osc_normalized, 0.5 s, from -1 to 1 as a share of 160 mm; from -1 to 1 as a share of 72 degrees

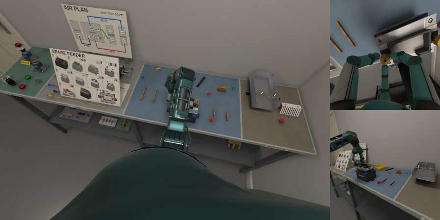R 572 -136 1008, -1 0 -100, -96 -29 1, 30, tips 0 -23 152, 21 12 152, -20 12 152. Base. Camera 97 -10 1688, 51 -8 -86, -16 -99 0

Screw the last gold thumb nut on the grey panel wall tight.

[0.003, -0.003, -0.003, -0.005, -0.003, 0.810, 0.71, 0.000, 0.035, 0.004, -0.029, -0.017, -0.004, 0.025, -0.014, 0.000, 0.000, 0.000, 0.000]
